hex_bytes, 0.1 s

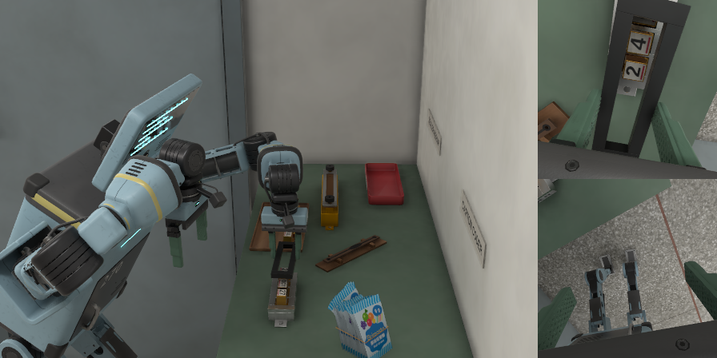R -190 713 1289, 0 100 0, -33 0 -94, 110. L 16 869 1528, 0 100 0, -99 0 14, 51. Base. Camera 960, -1 40 92, 100 3 0

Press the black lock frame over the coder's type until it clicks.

8008008008008008000009067FC8127F08057C99F8800800800
